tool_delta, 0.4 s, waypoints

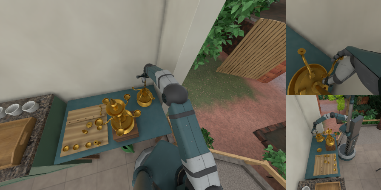R 11 686 589, 0 97 -24, -17 24 96, 71, tips 15 5 125, 20 79 126, 5 103 124. Base. Head 40 56. Camera 895, 0 83 56, 100 0 0

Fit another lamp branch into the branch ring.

R500502509500499498485t500518499i500500500m500487501 B500500500
